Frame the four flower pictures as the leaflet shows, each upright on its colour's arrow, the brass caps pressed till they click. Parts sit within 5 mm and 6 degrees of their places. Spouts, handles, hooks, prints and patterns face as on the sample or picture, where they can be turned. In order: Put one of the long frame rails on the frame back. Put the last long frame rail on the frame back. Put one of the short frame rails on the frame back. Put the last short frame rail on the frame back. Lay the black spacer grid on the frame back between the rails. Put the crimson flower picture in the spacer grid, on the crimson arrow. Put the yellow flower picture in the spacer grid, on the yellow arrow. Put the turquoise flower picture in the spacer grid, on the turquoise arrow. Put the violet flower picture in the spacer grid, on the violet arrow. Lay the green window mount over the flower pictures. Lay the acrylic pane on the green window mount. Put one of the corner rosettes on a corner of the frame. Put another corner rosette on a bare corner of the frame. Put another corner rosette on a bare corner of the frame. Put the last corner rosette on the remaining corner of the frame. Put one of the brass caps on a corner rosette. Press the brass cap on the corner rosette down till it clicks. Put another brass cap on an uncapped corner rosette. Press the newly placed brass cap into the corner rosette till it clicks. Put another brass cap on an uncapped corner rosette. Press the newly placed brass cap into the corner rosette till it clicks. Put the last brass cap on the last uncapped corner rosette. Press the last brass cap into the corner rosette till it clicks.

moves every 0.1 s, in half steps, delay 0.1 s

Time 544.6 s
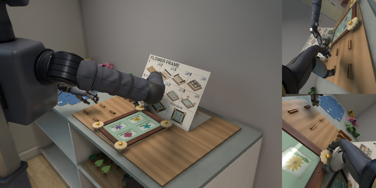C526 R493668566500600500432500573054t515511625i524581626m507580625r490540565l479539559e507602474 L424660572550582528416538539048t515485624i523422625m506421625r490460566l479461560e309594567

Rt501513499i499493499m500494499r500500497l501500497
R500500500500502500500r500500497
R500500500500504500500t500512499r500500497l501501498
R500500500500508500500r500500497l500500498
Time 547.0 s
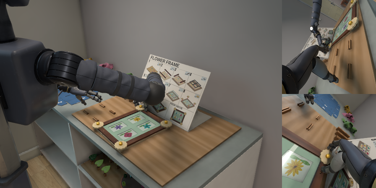C526 R493668566500600500441500581067t515505624i524587625m507587625r490540566l479539559e508602472 L424660572550582528416538539096t515512623i524394624m507393625r490460566l479461560e309594567

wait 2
R500492500
R500482498
R503468494500502500500
R506460487500504500500t500496500i500505500m500505500
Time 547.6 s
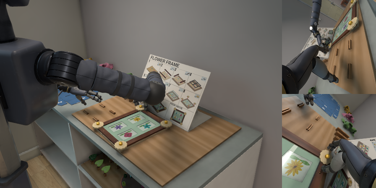C526 R493666566500600500441500581066t515506624i524587625m507587625r490540566l479539559e509600471 L424661572550582528416538539096t515512623i524394624m507393625r490460566l479461560e309594567

R520464463500508500500t500488500i500513500m500513500e523470457
R532472436500512500500t500483499i500515500m500518500
R545478418500518500500
R549482408500520500500i500506499
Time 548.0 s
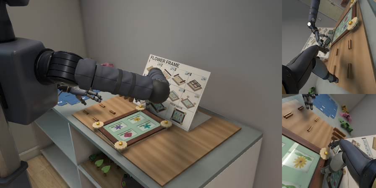C526 R498658557501600500447500585096t515491624i524602625m507603626r490540566l479539559e514593457 L424661572550582528416538539096t515512623i524394624m507393625r490460566l479461560e309594567

R549484406500520500500
R549484406500520502500
R549484406500520502500
R549486406498520500500
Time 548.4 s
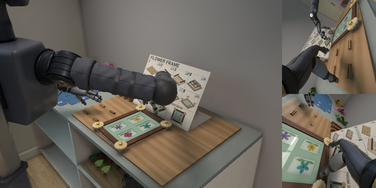C526 R510655534500600501462500593096t515488623i524604625m507606626r490540566l479539559e516582437 L424661572550582528416538539096t515512623i524394624m507393625r490460566l479461560e309594567

R551484407498520500500
R551484407500522500500
R549484406500522500500
R549484404500520500500
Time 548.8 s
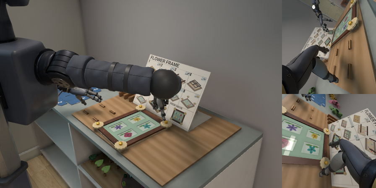C526 R520652517501600500475500597096t515488623i524604625m507606626r490540566l479539559e514566423 L424660572550582528416538539096t515512623i524394624m507393625r490460566l479461560e309594567

R549484404500520500500
R551486407498520500500
R548486410498520502500
R545486418500518502500
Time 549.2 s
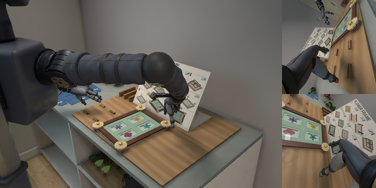C526 R530648496501600500490500599096t515488623i524604625m507606626r490540566l479539559e509552413 L424660572550582528416538539096t515512623i524394624m507393625r490460566l479461560e309594567

R534490438500514500500
R520494461500508500500
R509496481
hold
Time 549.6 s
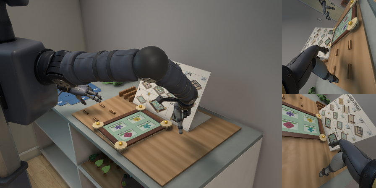C526 R536646485501600500499500600096t515488623i524604625m507606626r490540566l479539559e505549408 L424660572550582528416538539096t515512623i524394624m507393625r490460566l479461560e309594567

hold
hold
hold
hold
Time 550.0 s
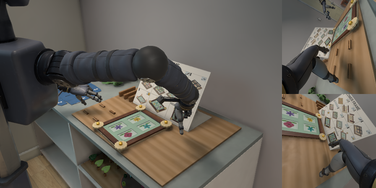C526 R536646484500600500499500600096t515488623i524604625m507606626r490540566l479539559e505549408 L424660572550582528416538539096t515512623i524394624m507393625r490460566l479461560e309594567

hold
hold
hold
hold
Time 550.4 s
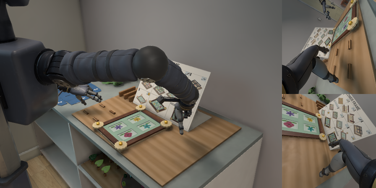C526 R536646485500600500499500600096t515488623i524604625m507606626r490540566l479539559e505549408 L424660572550582528416538539096t515512623i524394624m507393625r490460566l479461560e309594567

hold
hold
hold
hold
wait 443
done
